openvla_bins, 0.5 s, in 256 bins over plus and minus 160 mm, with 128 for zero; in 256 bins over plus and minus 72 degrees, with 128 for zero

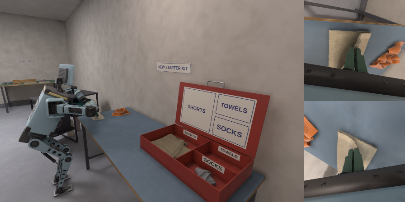R -677 183 1892, 17 72 68, -42 67 -61, 1. L -817 127 2083, 48 78 41, 71 -62 35, 4. Base. Camera 1561, 1 -97 -26

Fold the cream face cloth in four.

114 139 122 128 123 121 0 115 138 124 131 127 126 14 128 128 128
